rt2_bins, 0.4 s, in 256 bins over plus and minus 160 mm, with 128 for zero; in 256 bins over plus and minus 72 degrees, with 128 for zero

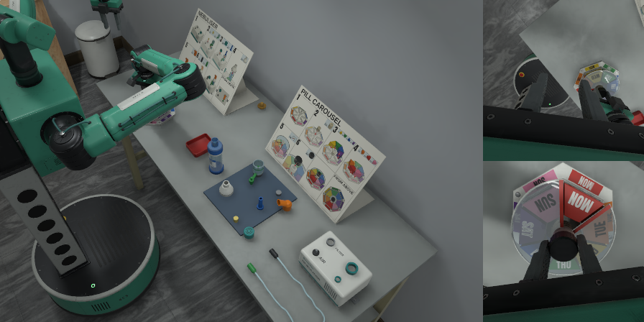R 464 99 82, 0 1 -100, -59 81 1, 37. L 442 322 312, 0 -1 -100, 71 -70 1, 44. Base. Camera 1 -1215 1239, 38 53 -76, 82 -57 1

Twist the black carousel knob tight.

0 128 128 128 127 128 57 191 128 128 128 128 128 128 152 128 128 128
